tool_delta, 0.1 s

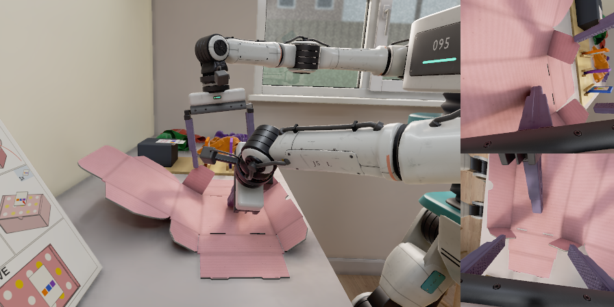R -10 179 754, 13 99 1, -99 13 -6, 128. L 16 261 682, -17 63 76, -1 -77 64, 0. Camera 277, 1 21 98, 100 -3 0

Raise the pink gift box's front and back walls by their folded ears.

R500473517498500500499 L497486507504499500500
